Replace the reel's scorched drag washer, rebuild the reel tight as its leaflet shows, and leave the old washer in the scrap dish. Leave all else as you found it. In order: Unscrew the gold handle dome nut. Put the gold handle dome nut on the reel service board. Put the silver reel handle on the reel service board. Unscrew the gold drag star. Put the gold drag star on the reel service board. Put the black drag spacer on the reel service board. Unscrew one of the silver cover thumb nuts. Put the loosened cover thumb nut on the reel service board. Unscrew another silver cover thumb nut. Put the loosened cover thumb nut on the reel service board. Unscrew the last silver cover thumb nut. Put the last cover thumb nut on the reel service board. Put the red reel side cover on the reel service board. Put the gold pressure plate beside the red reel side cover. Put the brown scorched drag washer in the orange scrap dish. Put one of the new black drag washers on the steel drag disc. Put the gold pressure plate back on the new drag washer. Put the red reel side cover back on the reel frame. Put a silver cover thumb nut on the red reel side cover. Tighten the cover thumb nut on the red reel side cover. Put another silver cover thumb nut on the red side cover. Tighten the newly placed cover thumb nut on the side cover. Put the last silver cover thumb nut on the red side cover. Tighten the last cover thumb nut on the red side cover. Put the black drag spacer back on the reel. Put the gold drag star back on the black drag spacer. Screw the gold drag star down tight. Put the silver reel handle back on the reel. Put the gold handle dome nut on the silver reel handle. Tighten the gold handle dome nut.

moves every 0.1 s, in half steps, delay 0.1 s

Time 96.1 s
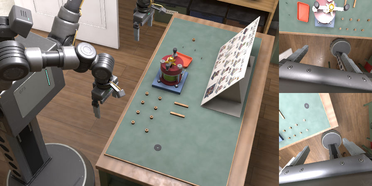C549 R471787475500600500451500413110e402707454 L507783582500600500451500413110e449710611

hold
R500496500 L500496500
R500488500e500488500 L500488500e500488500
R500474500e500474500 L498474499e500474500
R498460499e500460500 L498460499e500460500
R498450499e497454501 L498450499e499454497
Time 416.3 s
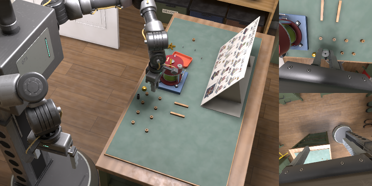C549 R442746389500600500403500526110e379674386 L523828539500600500456500410022e504735593

L548412585502456501500e470438552
L552418590500456500500e470448548
L555430598500456500500e469454545
L555444602500458500500e476468535
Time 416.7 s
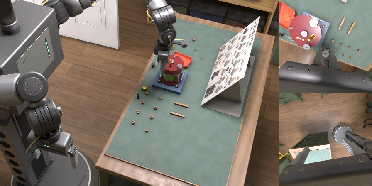C549 R442746389500600500403500526110e379674386 L532809556500600500486500401022e498722604

L557474603502458501500e483492530
L555504598502462501500e495514520
L543544576503470499500e502532514
L529570550501480498500e506544512
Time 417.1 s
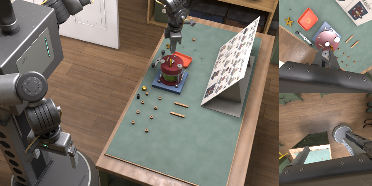C549 R442745389500600500403500526110e379674386 L543803576499600500515500401022e495719610

L515570525501490498500e508544506
L505552509
L500528500
hold
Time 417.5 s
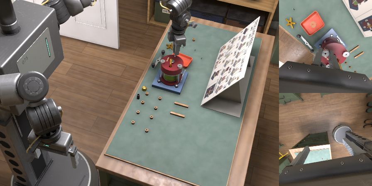C549 R442746389500600500403500526110e379674386 L547816583500600500524500403022e496728612

hold
hold
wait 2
L500504500
L500506500
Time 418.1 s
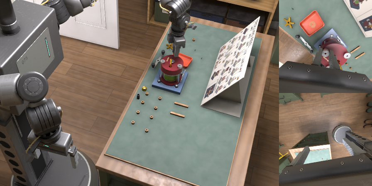C549 R442746389500600500403500526110e379674386 L547817583500600500524500403022e496728612

L500508500
L500508500
L500508500
L500508500
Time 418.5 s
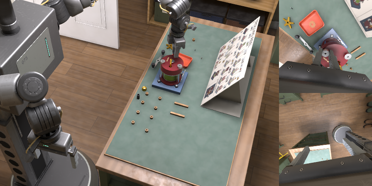C549 R442746389500600500403500526110e379674386 L547818583500600500524500403022e497729611

L500508500
L500506500
hold
hold
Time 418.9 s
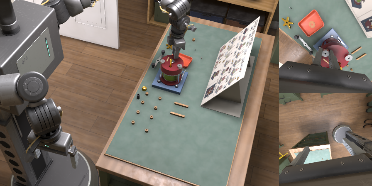C549 R442746389500600500403500526110e379674386 L547820583500600500524500403022e497730611

L498502499500546500500
L498502499500594500500
L498500499500620500500
L498500499500622500500
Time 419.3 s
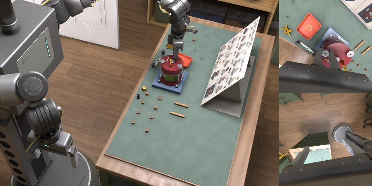C549 R442746389500600500403500526110e379674386 L547820583500600500485500401022e497728611

L498500499500624500500e501500498
L498500499500624500500
L498500499500622500500e500502500
L500500500500624500500
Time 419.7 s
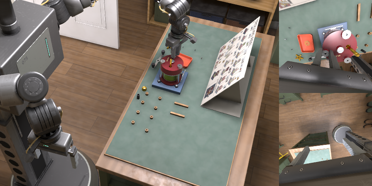C549 R442746389500600500403500526110e379674386 L547820583500600500422500438022e497728611

L500500500500624500500e500500500
L500500500500624500500
L500500500500624500500e504506497
L500500500500622500500
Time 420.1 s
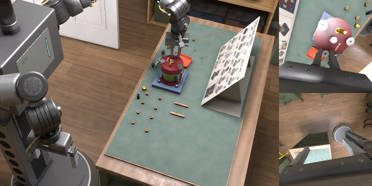C549 R442745389500600500403500526110e379674386 L547820583500600500402500518022e497728611

L500500500500622500500e499502502
L500500500500624500500
L500500500500624500500e499502502
L500500500501624498500
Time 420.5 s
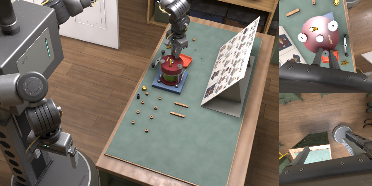C549 R442746389500600500403500526110e379674386 L547820583500600499448500585022e497728611

L500500500501622498500e503506499
L500500500501622498500
L500500500500622500500e501500498
L500500500500624500500e501500498
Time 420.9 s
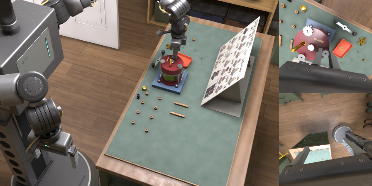C549 R442745389500600500403500526110e379674386 L547820583500600500529500596022e497728611

L501500498500624500500
L501500498500622500500e499502502
L501500498500624500500
L501500498500622500500e502508501
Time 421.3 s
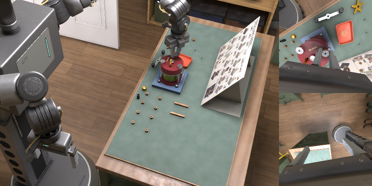C549 R442745389500600500403500526110e379674386 L547820583500600500591500541022e497727610

L501500498500622500500
L501500498500616500510
L501500498500578500500
hold
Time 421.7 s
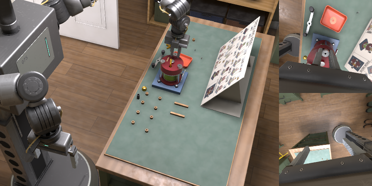C549 R442745389500600500403500526110e379674385 L547820583500600500588500453025e497727610

L500500500500506500500
hold
hold
hold
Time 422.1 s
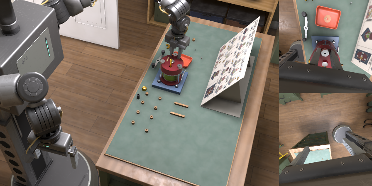C549 R442746389500600500404500526110e379674385 L547820583500600500585500447032e497727610

hold
L500500500500452500500
L500500500500402500500
L499500502500374500500
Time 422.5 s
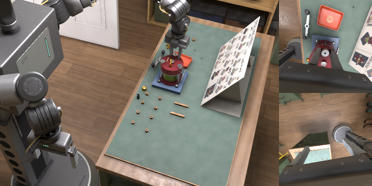C549 R442746389500600500403500526110e379674385 L547820583500600500594500465032e497727610

L497500501500372500500
L500500500500372500500
L500500500500372500500
L500500500500370500500e497508505
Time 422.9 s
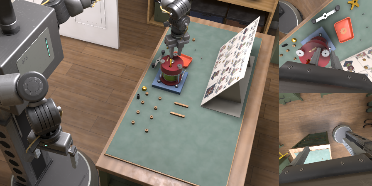C549 R442745389500600500403500526110e379674385 L547820583500600500587500550032e497731612

L498500499500372500500e500500500
L499498497500372500500
L500498500500372500500e500498500
L499500502500372500500
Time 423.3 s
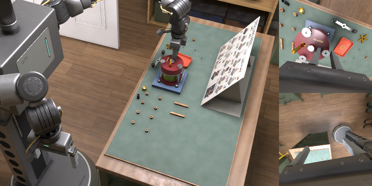C549 R442745389500600500403500526110e379674386 L547820583500600500516500599032e497733612

L500500500500374500500e498490499
L500500500500374500500
L500500500500372500500e501498498
L500500500500370500500e500498500
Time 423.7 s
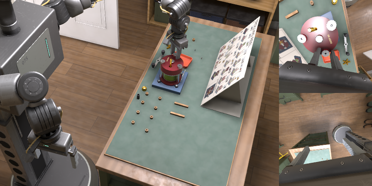C549 R442746389500600500403500526110e379674386 L547820583500600500435500576032e497732612

L498500499500372500500
L498500499500372500500e501500498
L500500500500372500500
L500498500500372500500e502496496
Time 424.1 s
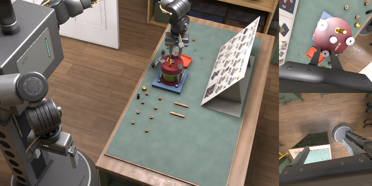C549 R442746389500600500403500526110e379674386 L547820583500600500400500497032e497733613

L499500502499372502500
L500498500500372500500e502498496
L500500500500372500500e501500498
L501500498500372500500e499490497
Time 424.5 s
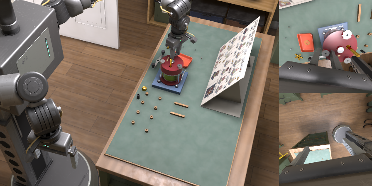C549 R442746389500600500403500526110e379674386 L547820583500600500439500421032e497733612

L500500500500372500500
L497500501500372500500e497504505
L497500501500380500481
L500500500500422500500
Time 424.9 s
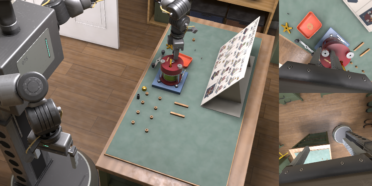C549 R442745389500600500403500526110e379674386 L547820583500600500521500402032e497733612

L500500500500466500500
L500500500
hold
hold
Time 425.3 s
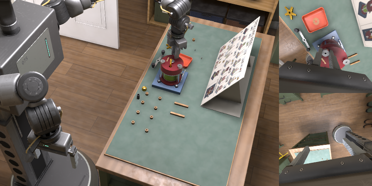C549 R442746389500600500403500526110e379674386 L547820583500600500545500411022e497734612

L500500500500550500500
L500500500500598500500
L500500500500626500500e500482496
L500500500500626500500
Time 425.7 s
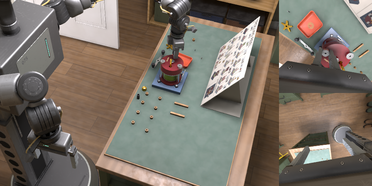C549 R442745389500600500403500526110e379674386 L547820583500600500493500400022e497732612

L500500500500626500500
L500500500500628500500e501482494
L501500498500628500500
L501500498500628500500
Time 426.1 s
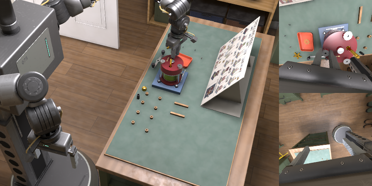C549 R442745389500600500404500526110e379674386 L547820583500600500426500433022e497730612

L501500498500628500500
L501500498500626500500e500502500
L498500499500628500500
L498500499500626500500e501510503
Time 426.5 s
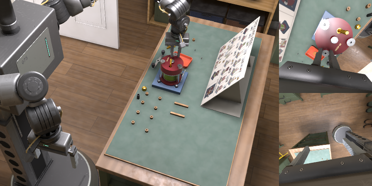C549 R442746389500600500403500526110e379674386 L547820583500600500401500514022e497728611

L498500499500628500500
L498500499500628500500e499502502
L498500499500628500500
L498500499500626500500e499502502
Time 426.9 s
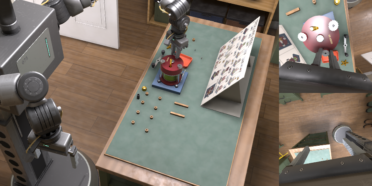C549 R442746389500600500403500526110e379674386 L547820583500600500447500585022e497728611

L498500499500628500500
L498500499500626500500e503508499
L498500499500626500500
L498500499500628500500e499502502
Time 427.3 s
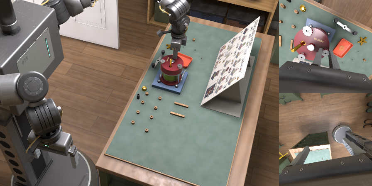C549 R442745389500600500404500526110e379674386 L547820583500600500531500595022e497728611

L498500499500628500500
L498500499500626500500e499502502
L500500500500626500500
L500500500500628500500e499502502
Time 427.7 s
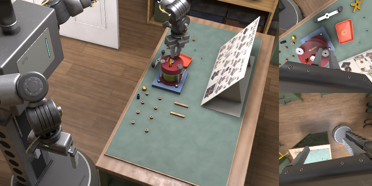C549 R442746389500600500403500526110e379674386 L547820583500600500593500537022e497728611

L500500500500628500500
L500500500500620500510
L500500500500578500500
L500500500500534500500
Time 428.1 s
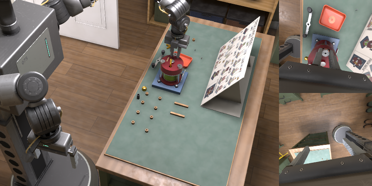C549 R442746389500600500403500526110e379674386 L547820583500600500590500457022e497727610

hold
hold
hold
L499500502500450500500
L500500500500402500500
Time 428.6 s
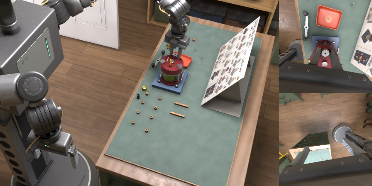C549 R442746389500600500403500526110e379674386 L547820583500600500588500452032e497727610

L500500500500376500500
L500500500500374500500
L499500502500374500500
L500500500500372500500
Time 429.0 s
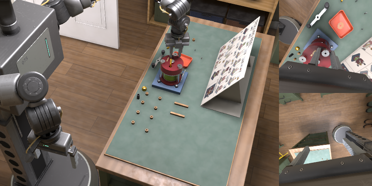C549 R442746389500600500403500526110e379674386 L547820583500600500598500522032e497730611

L500500500500372500500e501512503
L500500500500372500500e499500502
L500498500500374500500
L498500499500374500500e500500500
